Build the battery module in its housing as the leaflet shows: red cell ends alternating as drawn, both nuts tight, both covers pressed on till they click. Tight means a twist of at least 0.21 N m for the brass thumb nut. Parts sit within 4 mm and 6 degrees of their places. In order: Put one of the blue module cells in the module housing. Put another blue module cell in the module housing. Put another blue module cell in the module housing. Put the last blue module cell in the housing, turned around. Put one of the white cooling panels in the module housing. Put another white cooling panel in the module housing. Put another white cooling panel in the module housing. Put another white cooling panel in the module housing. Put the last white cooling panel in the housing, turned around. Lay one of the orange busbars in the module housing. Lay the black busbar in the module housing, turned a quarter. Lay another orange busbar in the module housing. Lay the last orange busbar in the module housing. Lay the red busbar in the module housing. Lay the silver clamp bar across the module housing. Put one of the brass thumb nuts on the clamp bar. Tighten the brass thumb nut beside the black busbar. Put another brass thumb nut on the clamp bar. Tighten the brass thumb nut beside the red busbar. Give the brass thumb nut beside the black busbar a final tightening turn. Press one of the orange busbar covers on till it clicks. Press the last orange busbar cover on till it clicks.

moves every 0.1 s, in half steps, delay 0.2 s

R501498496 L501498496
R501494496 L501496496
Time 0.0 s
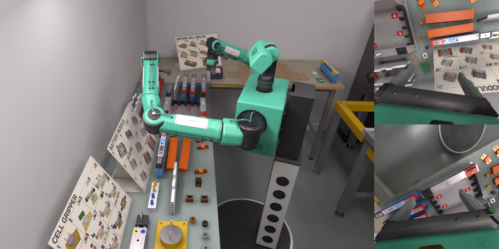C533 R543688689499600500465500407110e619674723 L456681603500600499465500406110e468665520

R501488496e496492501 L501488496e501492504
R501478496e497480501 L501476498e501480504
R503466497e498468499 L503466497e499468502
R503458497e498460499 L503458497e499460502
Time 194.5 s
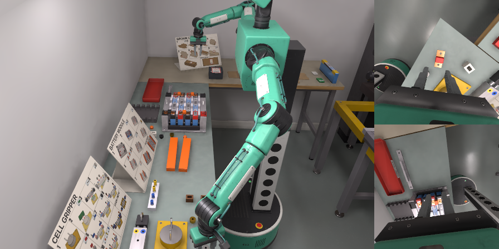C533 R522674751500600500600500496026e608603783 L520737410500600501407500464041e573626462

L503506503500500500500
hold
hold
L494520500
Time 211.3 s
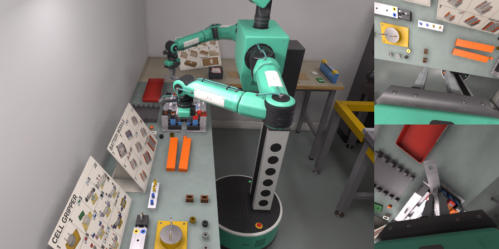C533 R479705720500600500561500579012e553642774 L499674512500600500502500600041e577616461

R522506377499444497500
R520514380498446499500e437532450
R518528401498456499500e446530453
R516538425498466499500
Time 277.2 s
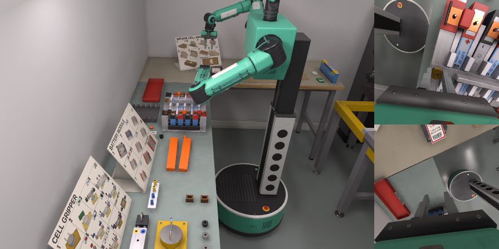C533 R544674788500600500597500475037e629600819 L530729679500600500401500515025e518662587

L501498496499614502500
L501498496500614500500
L501498496500612500500e480452517
L501498496501614503500
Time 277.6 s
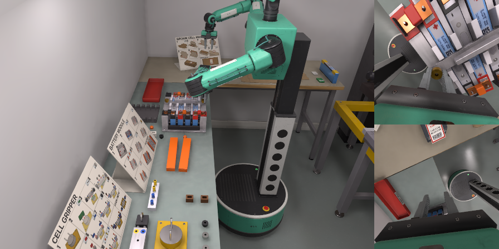C533 R544674788500600500597500475037e629600819 L530729679500600500444500583025e514653589

L501498496501612503500
L501498496502612501500
L501498496502614501500
L501498496502614501500
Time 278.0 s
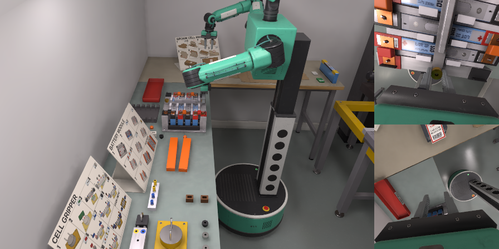C533 R544674788500600500597500475037e629600819 L530729678501600500524500597025e511644592

L501498496502614501500
L503498497502610501500
L503498499502598501500e494468519
L503498499500576500500
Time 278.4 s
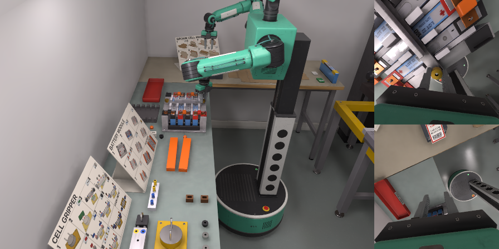C533 R544674788500600500597500475037e629600819 L530729678501600500582500557025e509638595

L503498499500544500500
hold
hold
hold
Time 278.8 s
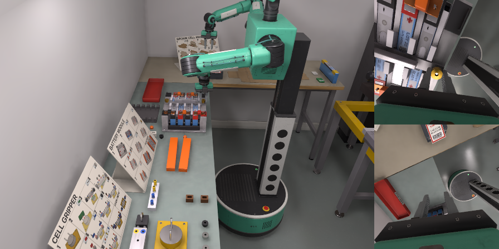C533 R544674788500600500597500475037e629600819 L530729678500600499599500514025e508633598

hold
hold
L505498497
hold
hold
L503498499
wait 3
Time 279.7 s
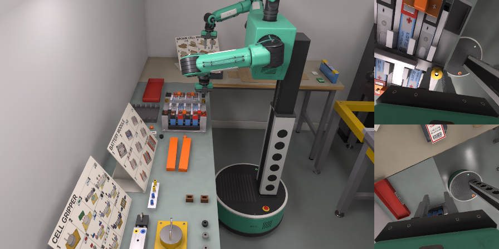C533 R544674788500600500597500475037e629600819 L530729678500600499599500514025e508633598

L503498497500486500514
L503498497502464501511
L503498497500432500500
L502498494500404500500
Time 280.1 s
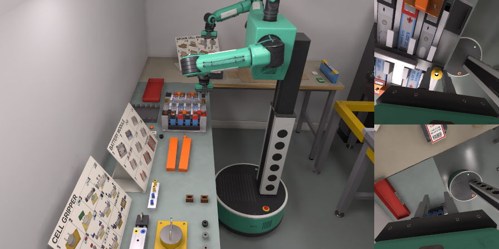C533 R544674788500600500597500475037e629600819 L530729678500600499598500522037e508634597

L501498496500390500500
L501500498500388500500
L501500498500388500500e510536489
L501498498500388500500
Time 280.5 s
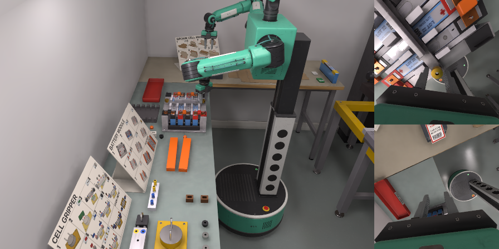C533 R544674788500600500597500475037e629600819 L530728678501600500561500579036e510642593

L503498499500386500500
L503498499500386500500
L501498498499386502500
L501498498499388502500e515538492
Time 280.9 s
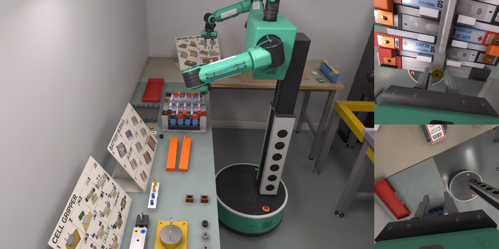C533 R544674788500600500597500475037e629600819 L530728678501600500493500600036e512647591

L503500499500388500500
L503500499500386500500
L501498496500386500500e521542492
L501498496500386500500
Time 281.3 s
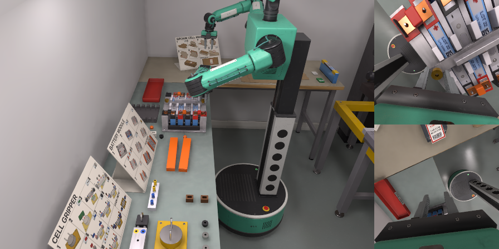C533 R544674788500600500597500475037e629600819 L530729678500600500416500554036e517659588

L501498498500388500500
L503500499500386500500
L503498499500388500500e526544498
L503498499500386500500
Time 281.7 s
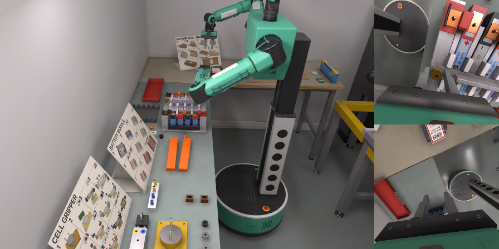C533 R544674788500600500597500475037e629599819 L530728678500600499403500474036e522669586

L501498498500388500500
L501500498500386500500
L501498498500386500500e539546504
L503498499500386500500
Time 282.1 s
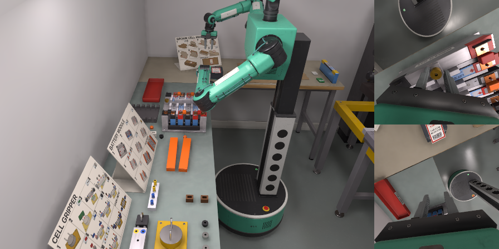C533 R544674788500600500597500475037e629600819 L530728678500600499453499412036e529679586

L503498499499388502500
L503500499499388502500e547548511
L503498499502388501500
L501498498502390501500
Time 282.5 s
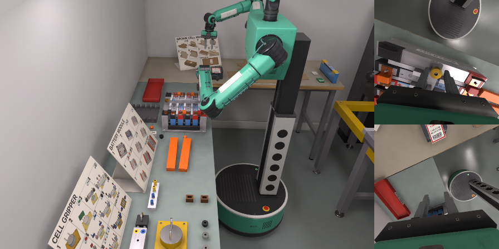C533 R544674788500600500597500475037e629600819 L530728678501600499524499403036e536686587

L501500496500404500500e544538519
L501500496500424500482
L501498498499472502500
L503498499499522502500
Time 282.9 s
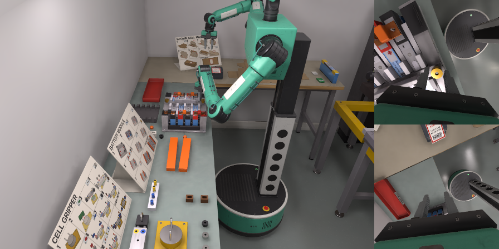C533 R544674788500600500597500475037e629600819 L530729678501600500589499455036e549697590

L502498501499568502500
L503498499500596500500e446456486
L503498499500610500500
L503498497500612500500
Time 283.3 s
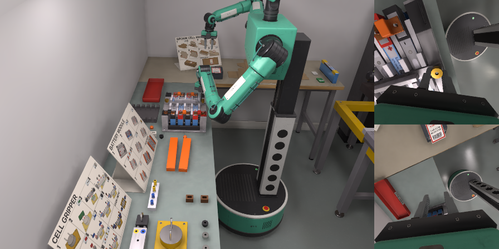C533 R544674788500600500597500475037e629600819 L530729678500600499575499434027e543693588

L505498497500614500500
L504498495500614500490e450446492
L504498495500614500500
L504498495500612500500
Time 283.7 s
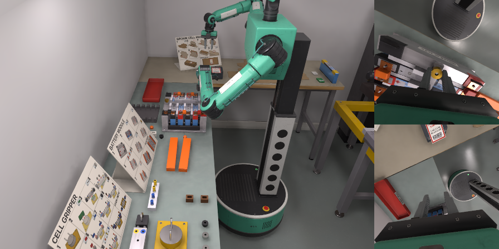C533 R544674788500600500597500475037e629600819 L530729678500600499514499401025e535685587

L504498495500612500500
L504498493500606500500e463450503
L504498493499582502500
L504498493499554502500
